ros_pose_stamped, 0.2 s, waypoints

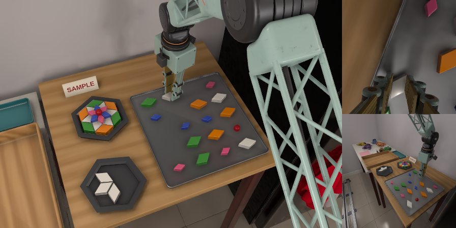R 933 -33 38, 0 0 -100, -97 -24 0, 26. Camera 184 319 1026, 53 -25 -81, -38 -92 4
pose: {position: {x: 0.9328, y: -0.0331, z: 0.0376}, orientation: {x: -0.788, y: 0.616, z: -0.001, w: 0.000}}
gripper: {position: 0.0261}

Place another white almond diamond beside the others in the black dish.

pose: {position: {x: 0.9281, y: -0.0313, z: 0.0526}, orientation: {x: -0.790, y: 0.613, z: -0.001, w: 0.003}}
gripper: {position: 0.0248}
